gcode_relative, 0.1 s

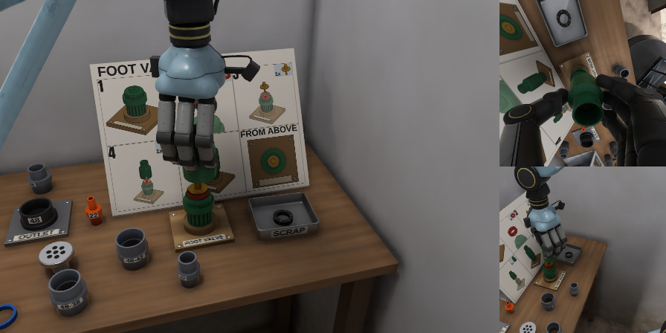R 582 204 186, -3 -2 -100, -87 -48 3, 52, tips 0 -34 175, 30 29 177, 0 41 179, -30 26 176. Camera 163 -248 548, 65 53 -55, 63 -78 0

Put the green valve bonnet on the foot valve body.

G91 G1 X0.4 Y1.7 Z-1.7 A0.2 B-0.3 C0.6 S36.6
